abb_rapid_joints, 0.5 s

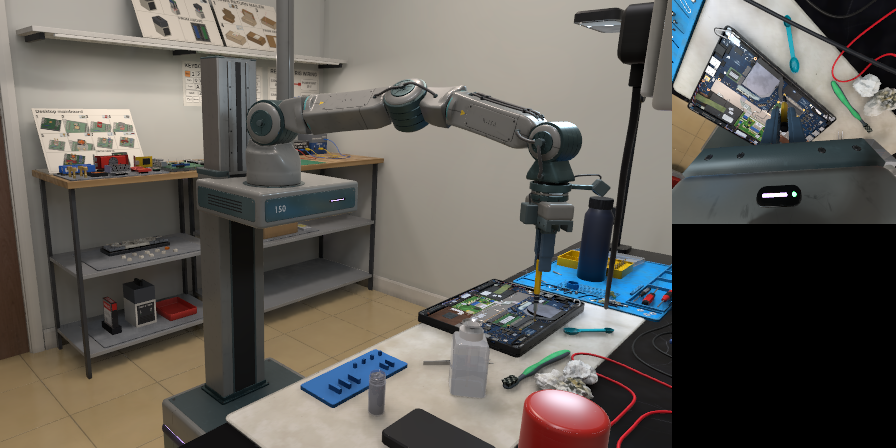R joints -20 79 -50 38 52 76 125, 774 72 130, 2 1 -100, 71 -71 1, 10. Torso joints 560. Base. Camera 1150 -848 409, -69 69 -23, 70 71 2
MoveAbsJ [-19.7,78.6,-50.4,38.3,51.5,75.7,125.2], vmax, fine, tool0;
g_MoveTo 10.4;
Set_torso [559.8];
Set_base [0.0,0.0,0.0];

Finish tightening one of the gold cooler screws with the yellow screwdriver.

MoveAbsJ [-20.2,79.0,-53.2,37.9,53.8,77.1,139.7], vmax, fine, tool0;
g_MoveTo 0.0;
Set_torso [557.3];
